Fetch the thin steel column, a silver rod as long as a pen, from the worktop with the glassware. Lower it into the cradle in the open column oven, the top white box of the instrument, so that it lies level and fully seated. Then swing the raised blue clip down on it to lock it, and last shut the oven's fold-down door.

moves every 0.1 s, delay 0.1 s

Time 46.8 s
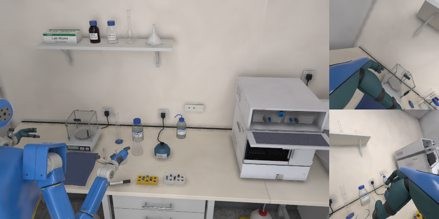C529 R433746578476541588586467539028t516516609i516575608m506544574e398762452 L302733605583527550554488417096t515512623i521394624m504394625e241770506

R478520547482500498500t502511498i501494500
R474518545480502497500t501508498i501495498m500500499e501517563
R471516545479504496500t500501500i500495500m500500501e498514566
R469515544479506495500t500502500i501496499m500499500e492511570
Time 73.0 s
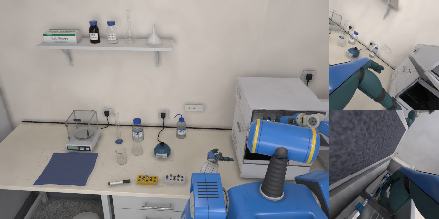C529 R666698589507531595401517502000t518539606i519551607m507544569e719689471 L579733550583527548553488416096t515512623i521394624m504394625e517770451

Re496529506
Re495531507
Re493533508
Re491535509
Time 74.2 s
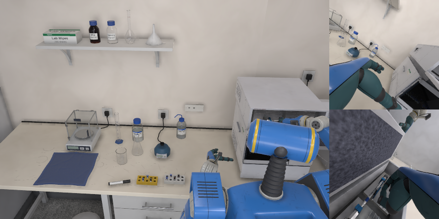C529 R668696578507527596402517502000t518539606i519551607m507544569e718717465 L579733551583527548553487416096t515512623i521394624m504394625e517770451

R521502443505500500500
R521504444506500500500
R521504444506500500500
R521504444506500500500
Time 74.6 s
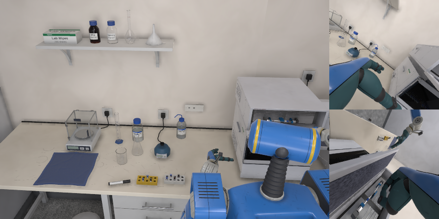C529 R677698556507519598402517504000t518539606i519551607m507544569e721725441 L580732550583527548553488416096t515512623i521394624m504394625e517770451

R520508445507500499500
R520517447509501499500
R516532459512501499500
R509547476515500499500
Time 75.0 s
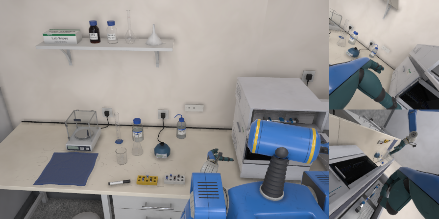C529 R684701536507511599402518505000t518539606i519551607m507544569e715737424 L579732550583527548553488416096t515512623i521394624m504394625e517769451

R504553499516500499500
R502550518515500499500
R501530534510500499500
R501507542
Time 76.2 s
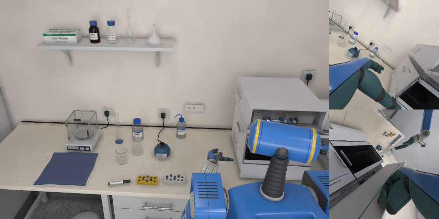C529 R688701551507490599402517509000t519539606i519551607m507544568e708748437 L580732550583527548553488416096t515512623i521394624m504394625e517770451

R500465531496501500500
R500472533496501500500t499502499i501498499m500500501
R500479532497500500500t500510495i502491494m500501500
R500485528497500500500t500506497i501495496m500500497
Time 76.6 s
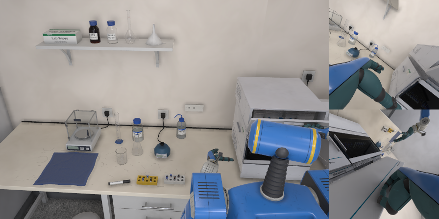C529 R689686564508497600402517508000t518539605i520551607m507543568e715732455 L580732550583527549553488416096t515512623i521394624m504394625e517770451

R500490522t499501500i500499500
R500493517499500499500i501500500m500500497
R500495513i501498499m500501500
R499496511t502509495i502492494m500500502
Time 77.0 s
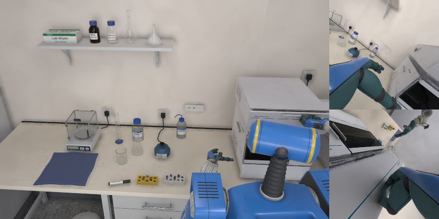C529 R690684573507499600402517507000t518539606i520551607m507544565e715727461 L579733550583527548553488416096t515512623i521394624m504394625e517770451

R499497509t503516490i503485489
R499498507t504522485i505481485m499500500
R499498504t504523484i505480484m500501498
hold
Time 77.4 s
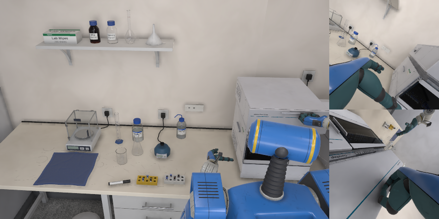C529 R690683577507500600402518507000t518540605i520550606m507544566e714726465 L580733550583527548553488416096t515512623i521394624m504394625e517770451

Rt504523483m500501498
Rt504520485i505482485m500500497
Rt503516488i504486489m500500497
R499499501t502513491i503488492m500500498
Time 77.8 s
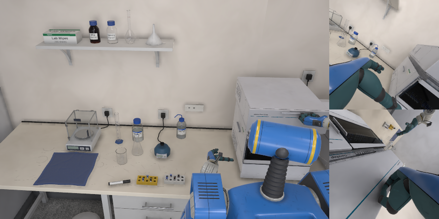C529 R690683577507500600402518507000t518541606i520550607m507545563e714726465 L580732550583527548553488416096t515512623i521394624m504394625e517770451

R499499495t502502504i500501507m500500502
R500500486t497474518i496530519m500497506
R500501472t494459517i495549518m499499512
R501501461t498461511i496551510
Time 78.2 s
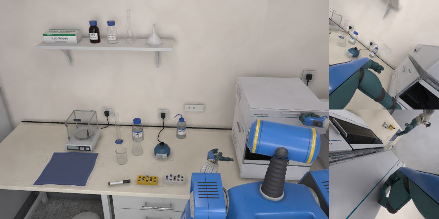C529 R690683575507500600402518507000t518537613i519552614m507544564e715727463 L579733550583527548553488416096t515512623i521394624m504394625e517769451

R501502456t500475502m500501506
R501502454i500506498
R500502454i500499500m500500501
R500501458t500499500e501510468
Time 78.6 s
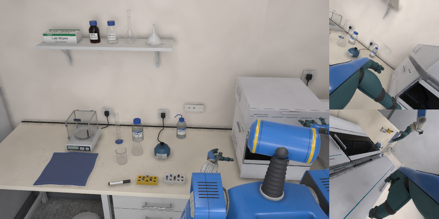C529 R691684559507499600402518507059t515497624i515599626m506543574e717732450 L579733550583527548553488416096t515512623i521394624m504394625e517770451

R500500468i500501499
R500499480
R499499491499500500500
Rt500501500i500503498
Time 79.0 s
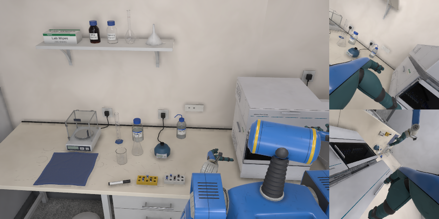C529 R692685545507499600402518507057t515496624i515593627m506543574e716735439 L579732550583527548553488416096t515512623i521394624m504394625e517770451

R499499500500500500500i500504498
Ri500504498
R499498498i500504498
Ri500504498
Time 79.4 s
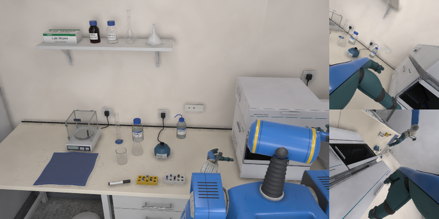C529 R692686545507500600402518507056t515497624i515593627m506543574e716735439 L579733550583527548553488416096t515512623i521394624m504394625e517770451

Ri500504498
Ri500504498
Ri500504498
Ri500504498
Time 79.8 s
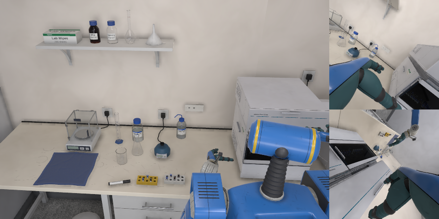C529 R692685545507500600402518507056t515497624i515593627m506543574e716735439 L579732550583527548553488416096t515512623i521394624m504394625e517770451

Ri500504498
Ri500504498
Ri500504498
Ri500504498
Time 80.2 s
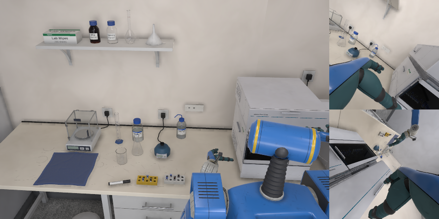C529 R692685545507500600402518507056t515497624i515593627m506543574e716735439 L579733550583527548553488416096t515512623i521394624m504394625e517770451

Ri500504498
Ri500504498
Ri500504498
Ri500504498
Ri500504498
Ri500504498
Ri500504498
Ri500504498
Ri500505498
Ri500505498
hold
Ri500504498
Ri500504498
Ri500504498
Ri500504498
Ri500504498
Ri500504498
Ri500504498
Ri500504498
Ri500504498
Ri500504498
Ri500504498
Ri500504498
Ri500505498
Ri500505498
hold
Ri500504498
Ri500504498
Ri500504498
Ri500504498
Ri500504498
Ri500504498
Ri500504498
Ri500504498
Ri500504498
Ri500504498
Ri500504498
Ri500505498
Ri500505498
hold
Ri500504498
Ri500504498
Ri500504498
Ri500504498
Ri500504498
Ri500504498
Ri500504498
Ri500504498
Ri500504498
Ri500504498
Ri500504498
Ri500505498
Ri500505498
hold
Ri500504498
Ri500504498
Ri500504498
Ri500504498
Ri500504498
Ri500504498
Ri500504498
Ri500504498
Ri500504498
Ri500504498
Ri500505498
Ri500505498
hold
Ri500504498
Ri500504498
Ri500504498
Ri500504498
Ri500504498
Ri500504498
Ri500504498
Ri500504498
Ri500504498
Ri500504498
Ri500505498
Ri500505498
hold
Ri500504498
Ri500504498
Ri500504498
Ri500504498
Ri500504498
Ri500504498
Ri500504498
Ri500504498
Ri500504498
Ri500504498
Ri500505498
Ri500505498
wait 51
done
